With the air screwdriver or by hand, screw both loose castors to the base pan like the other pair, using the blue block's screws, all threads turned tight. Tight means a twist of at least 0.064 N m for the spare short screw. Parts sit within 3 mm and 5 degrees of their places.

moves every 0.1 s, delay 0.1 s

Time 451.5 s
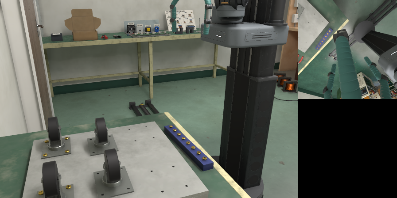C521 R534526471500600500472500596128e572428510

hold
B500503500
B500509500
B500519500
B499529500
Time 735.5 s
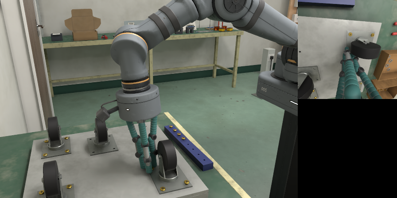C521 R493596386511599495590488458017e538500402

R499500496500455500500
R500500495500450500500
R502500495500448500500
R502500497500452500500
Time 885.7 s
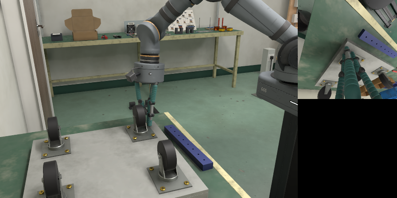C521 R492596449492599486600508505019e543490440

R500500500500505500500
R501500500500521500500
R502500499501538500500
R502500498501546500500
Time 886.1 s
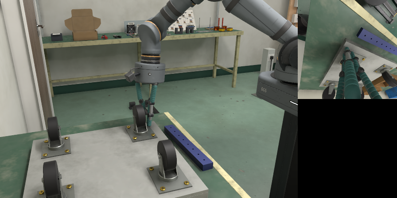C521 R492596449491599487599508491015e544490439

R502500497500547499500
R501500497500548499500
R501500497500545499500
R500500498499528500500
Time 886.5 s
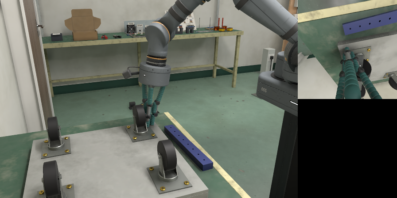C521 R493596448485599495576508436014e549488434

R500500500499507500510
R500500502499484500505
R500500503500466500500
R500500504500455500500
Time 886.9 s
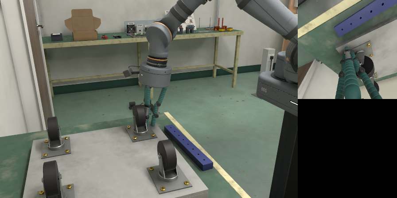C521 R493596447484599498559508420022e549487433

R498500503499449500500e490507514
R496500503499447500500
R496500502500451500500
R498501501500470500500
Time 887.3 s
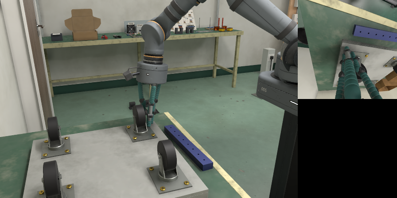C521 R493596449490599488598508480020e545489439

R500501500499490500480
hold
R500500500500502501500
hold
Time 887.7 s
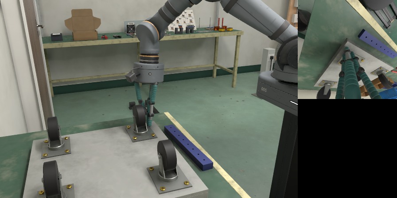C521 R492596449493599486599508507016e542490440

R500500500500502500500
hold
R500500500500505500500
R501500500500521500500
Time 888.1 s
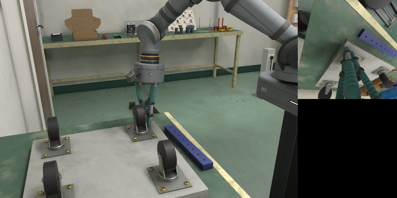C521 R492596449493599486600508505014e542490440

R502500499500539500500
R502500498500546499500
R502500497500547499500
R501500497500547499500
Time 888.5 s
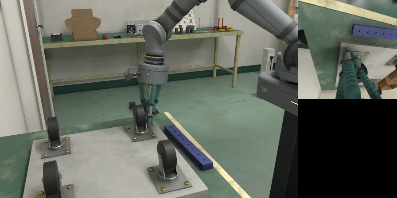C521 R493596448487599490594509466014e547488437

R501500497500544499500
R500500498500528500500
R500500500500510500510
R500500500499502500505
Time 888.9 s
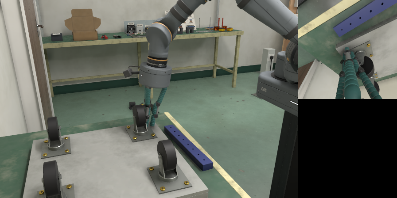C521 R493596447484599500552508415014e549487432

hold
hold
hold
hold
hold
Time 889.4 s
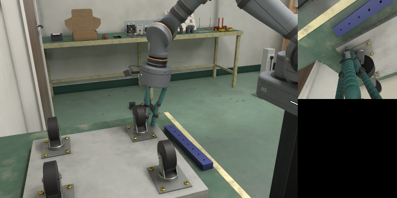C521 R493596447484599500550508414019e549487432

R501500502500480500500e500503505
R501500504500459500500
R499500505500451500500
R496500504500451500500
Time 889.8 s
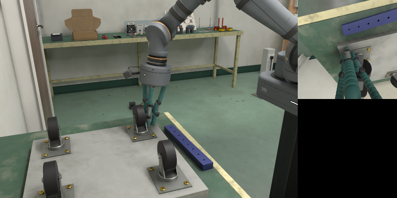C521 R494596448486599494579508440020e549488435

R496500502500451500500
R497500502499454500500
R498500501499472500500
R499501501500491501480
